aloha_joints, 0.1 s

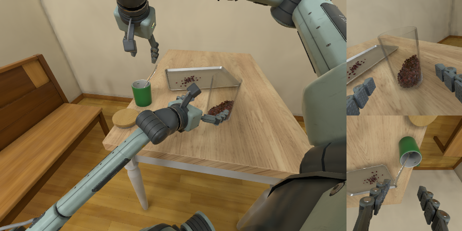R joints 116 49 -96 111 -108 96 -70, 605 -251 232, 55 -30 -78, 71 66 25, 60. L joints 44 -4 -70 103 -148 42 12, 398 -371 101, 19 -95 -26, -98 -20 0, 116. Torso joints 236. Camera 138 -48 386, 63 -43 -64, -57 -82 0
[0.767, -0.070, -1.227, 1.797, -2.591, 0.729, 0.217, 1.00, 2.018, 0.862, -1.675, 1.943, -1.890, 1.668, -1.227, 0.51, 0.236]

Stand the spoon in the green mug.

[0.779, -0.053, -1.229, 1.818, -2.582, 0.734, 0.230, 1.00, 2.030, 0.858, -1.667, 1.940, -1.874, 1.684, -1.230, 0.51, 0.235]
